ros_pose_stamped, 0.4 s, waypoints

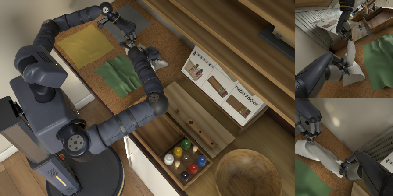R 593 86 111, 10 3 -99, 95 29 11, 0, tips 15 39 125, 24 51 126, 8 50 126, -10 43 56, -22 42 51. L 587 267 91, 13 -23 -96, -47 84 -26, 0, tips 19 -52 120, 28 -58 127, 6 -49 123, -10 -43 56, -22 -42 51. Base. Camera 67 -691 1332, 27 42 -87, 84 -55 0
right_pose: {position: {x: 0.5928, y: 0.0859, z: 0.1111}, orientation: {x: 0.595, y: 0.802, z: 0.043, w: 0.032}}
right_gripper: {position: 0.0000}
right_thumb: {thumb_x: 0.0152, thumb_y: 0.0392, thumb_z: 0.1254}
right_index: {index_x: 0.0236, index_y: 0.0509, index_z: 0.1259}
right_middle: {middle_x: 0.0083, middle_y: 0.0496, middle_z: 0.1262}
right_ring: {ring_x: -0.0105, ring_y: 0.0429, ring_z: 0.0558}
right_little: {little_x: -0.0220, little_y: 0.0421, little_z: 0.0511}
left_pose: {position: {x: 0.5865, y: 0.2675, z: 0.0910}, orientation: {x: -0.249, y: 0.959, z: -0.129, w: 0.034}}
left_gripper: {position: 0.0000}
left_thumb: {thumb_x: 0.0191, thumb_y: -0.0518, thumb_z: 0.1202}
left_index: {index_x: 0.0284, index_y: -0.0582, index_z: 0.1265}
left_middle: {middle_x: 0.0060, middle_y: -0.0487, middle_z: 0.1230}
left_ring: {ring_x: -0.0098, ring_y: -0.0427, ring_z: 0.0560}
left_little: {little_x: -0.0222, little_y: -0.0417, little_z: 0.0505}
base: {forward: 0.0000, left: 0.0000, turn_left: 0.000}

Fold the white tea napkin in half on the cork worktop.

right_pose: {position: {x: 0.5798, y: 0.0828, z: 0.0976}, orientation: {x: 0.594, y: 0.802, z: 0.041, w: 0.032}}
right_thumb: {thumb_x: 0.0178, thumb_y: 0.0635, thumb_z: 0.1155}
right_index: {index_x: 0.0200, index_y: 0.0378, index_z: 0.1203}
right_middle: {middle_x: 0.0055, middle_y: 0.0389, middle_z: 0.1199}
right_ring: {ring_x: -0.0106, ring_y: 0.0426, ring_z: 0.0558}
right_little: {little_x: -0.0214, little_y: 0.0415, little_z: 0.0513}
left_pose: {position: {x: 0.5725, y: 0.2669, z: 0.0779}, orientation: {x: -0.249, y: 0.960, z: -0.128, w: 0.033}}
left_thumb: {thumb_x: 0.0192, thumb_y: -0.0733, thumb_z: 0.1073}
left_index: {index_x: 0.0200, index_y: -0.0377, index_z: 0.1178}
left_middle: {middle_x: 0.0048, middle_y: -0.0383, middle_z: 0.1167}
left_ring: {ring_x: -0.0100, ring_y: -0.0420, ring_z: 0.0564}
left_little: {little_x: -0.0220, little_y: -0.0417, little_z: 0.0504}
base: {forward: 0.0001, left: 0.0000, turn_left: 0.000}
